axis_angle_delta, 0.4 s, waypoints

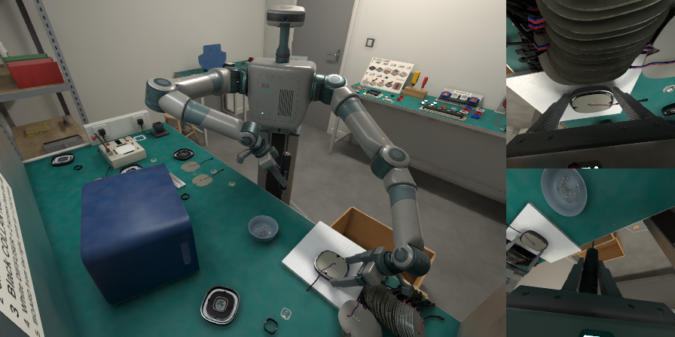R 436 98 213, -19 53 -83, -95 -32 1, 33. L 668 358 33, -27 -51 -82, 88 -47 1, 109. Base. Camera 1245 161 825, -80 -19 -57, -25 97 2

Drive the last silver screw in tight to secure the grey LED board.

right position: 9.1 14.2 -2.7; rotation: 0.06 -0.07 -1.00 8.1; gripper: 2.4
left position: 0.0 0.0 0.0; rotation: 0.93 0.36 0.03 0.2; gripper: 9.9
base: 0.0 0.0 0.0
